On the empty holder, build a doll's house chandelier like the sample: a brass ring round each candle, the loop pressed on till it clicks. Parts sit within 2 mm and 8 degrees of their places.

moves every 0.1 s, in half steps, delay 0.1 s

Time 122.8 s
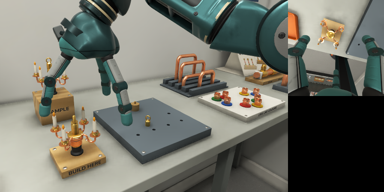C521 R480544347500600500592500539148t500416653i572542653m427542653e551507323

R506500505t500513500i491495500m510494500
R509502511i491495499m509495499
R512502516t500507499i491495499m508495499
R517502520501502499500t500505500i491495500m509495500
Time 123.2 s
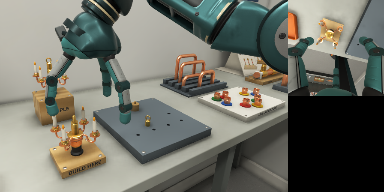C521 R481544349500600500592500539128t500429653i563536653m437536653e552507324

R520502523501504499500t500505500i490494500m510494500
R524506527500506500500t500505500i490494500m510494500
R527508532t500507500i490494500m510494500
R532510536500504500500t500507500i490494500m510494500
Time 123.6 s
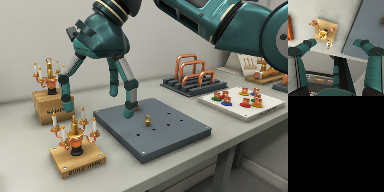C521 R486545354500600500593500536106t500435653i551530653m449530653e554508325

R535512539500506500500t500508500i490494500m510494500
R537514543500508500500t500508500i490494500m510494500
R538516544500508500500t500508500i490494500m510494500
R537518543501506499500t500508500i490494500m511494500
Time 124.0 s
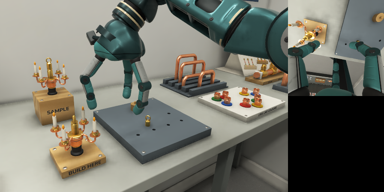C521 R494548364500600500595500531078t500447653i538522653m462522653e558509326

R535518539501506499500t500510500i489494500m511494500
R532518536500506500500t500512500i489494500m511494500
R529518534500504500500t500512500i489494500m511494500
R524518530500504500500t500512500i489494500m510494500
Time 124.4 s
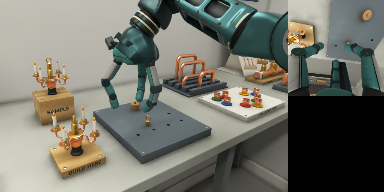C521 R500552371500600500596500528053t500458653i527516653m473516653e560509328

R520518526500504500500t500512500i495497500m505497500
R518516522503504500500t500512500i496497500m504498500
R515516519501504499500t500509500i499499500
R514516515t500502499i493496498m507496498
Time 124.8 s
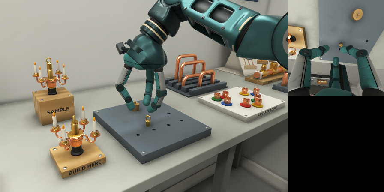C521 R505555376500600500597500525031t500473653i520511653m481511653e562509329

R509514511t500502500i499499500m501499500
R505510507i498499499m502499499
R503508505t500506499i496498498m504498498
R503504503t500503500i501501500m498501500
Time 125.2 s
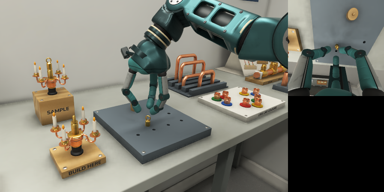C521 R506558378500600500597500524022t500477652i516509652m485509652e562509330

hold
hold
R500500500
hold
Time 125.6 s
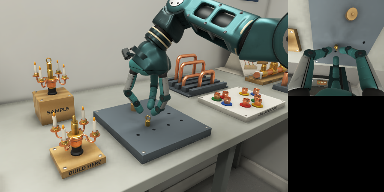C521 R507559379500600500597500524025t500479652i517510652m482510652e562509330

hold
R500512500
R500522500
R500530500
R499532501
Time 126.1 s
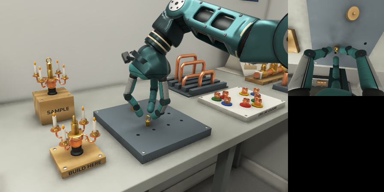C521 R507562379500600500597500524025t500479652i517510652m482510652e562509330

R500528500
R500520500
R500514500
R500508500
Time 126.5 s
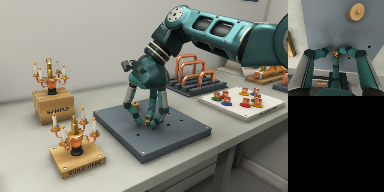C521 R507568379500600500597500524025t500479652i517510652m482510652e562509329

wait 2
Rt500503500i498499500m502499500
Rt500505500i497498500m504498500
Rt500505500i496498500
Rt500505500i496498500m504498500
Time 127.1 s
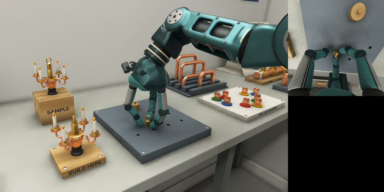C521 R507568379500600500597500524019t500483652i516509652m484509652e562509329

Rt500505500i496498500m504498500
Rt500505500i496498500m504498500
Rt500505500i496498500m504498500
Rt500502499i498499499m503499499
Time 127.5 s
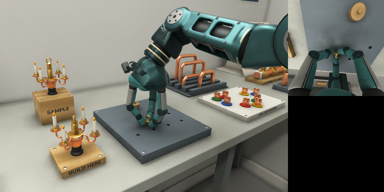C521 R507568379500600500597500524010t500488653i512507653m488507653e562509329

Rt500506496i491495495m509495495
Rt500511493i486492490m515492490
Rt500512493i484491490m516491490
hold
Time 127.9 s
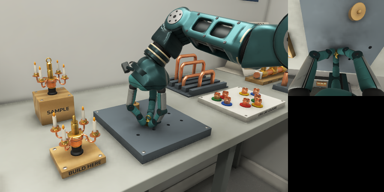C521 R507568379500600500597500524007t500489652i511506652m489506652e562509329

hold
R497490497
R493480493
R482470484501488501500
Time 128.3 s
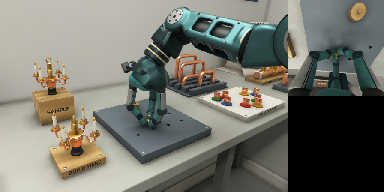C521 R506566378500600500597500524007t500489651i511506652m489506652e562509329

R470468476500476500500
R461466471500468500500
R460466470500464500500
R460468467499464501500
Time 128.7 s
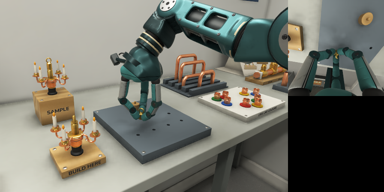C521 R500560373500600501591500541007t500489651i511506652m489506652e558508330

R458470466497464500500
R458472466499464499500
R457472467500464500500
R457474467500464500500
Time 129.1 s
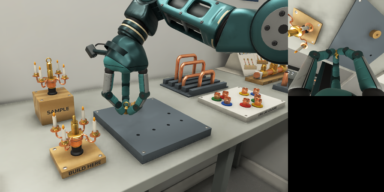C521 R490552365500600500575500566007t500489651i511506652m489506652e551505332

R457474464500464500500
R457476464500464500500
R457478464497464500500
R454480465497464500500
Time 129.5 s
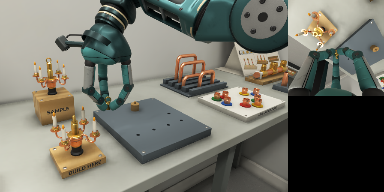C521 R482548359500600501557499582007t500489651i511506652m489506652e543501334

R454482465500464500500
R458486466500468500500
R464490471500474500500
R473496479499484501500
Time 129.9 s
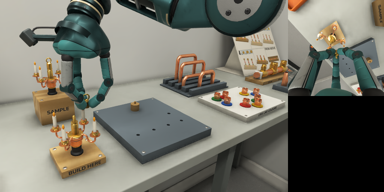C521 R472545351500600500534500594007t500489651i511506652m489506652e534496334

R484498485
R493500493
hold
hold
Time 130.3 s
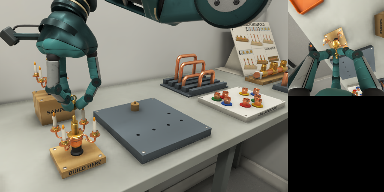C521 R470544349500600500531500595007t500489651i511506652m489506652e532495334

R500506500500498500500
R500514500500496500500
R500516500
R500512500
